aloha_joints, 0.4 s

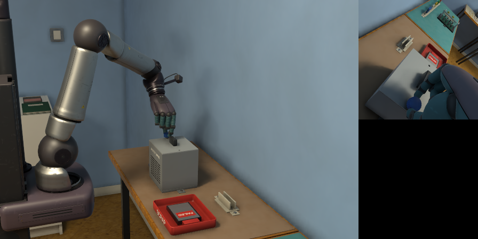R joints -8 19 30 98 -40 88 132, 446 116 1004, 1 1 -100, 10 -100 -1, 10, tips 16 29 124, 16 64 125, 7 45 63, -10 42 56, -22 42 51. Torso joints 611. Camera -39 -1246 1493, 35 89 -29, 93 -36 1
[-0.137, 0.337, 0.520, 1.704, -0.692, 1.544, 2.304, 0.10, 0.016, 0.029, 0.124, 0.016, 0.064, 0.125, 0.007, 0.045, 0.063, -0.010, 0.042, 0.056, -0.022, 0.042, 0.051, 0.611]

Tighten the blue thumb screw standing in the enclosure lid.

[-0.147, 0.372, 0.507, 1.651, -0.654, 1.627, 2.392, 0.12, 0.016, 0.027, 0.124, 0.016, 0.066, 0.125, 0.007, 0.044, 0.063, -0.010, 0.042, 0.056, -0.021, 0.041, 0.052, 0.611]
